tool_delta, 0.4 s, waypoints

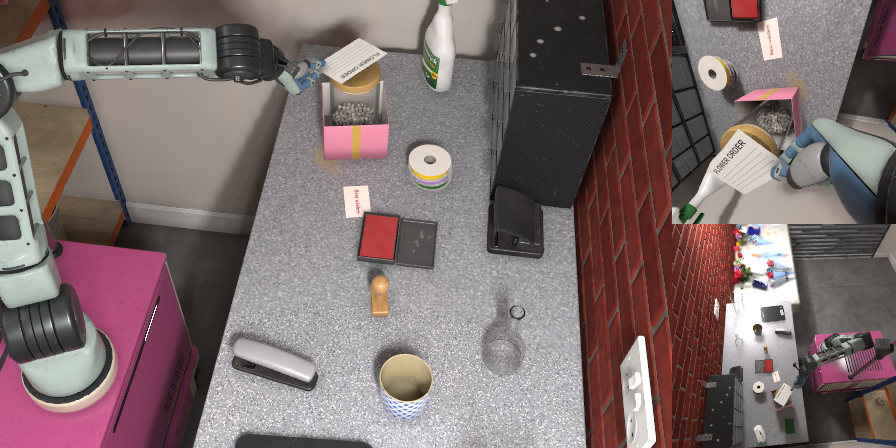R -36 975 1142, 72 11 69, -8 99 -8, 0, tips 13 36 104, 14 45 104, 5 38 52, -9 35 47, -18 35 43. Camera 2094, 0 79 61, 100 1 0

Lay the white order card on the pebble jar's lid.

R503509501502500504501t501511496i502492497m500500500r500500500l500500500
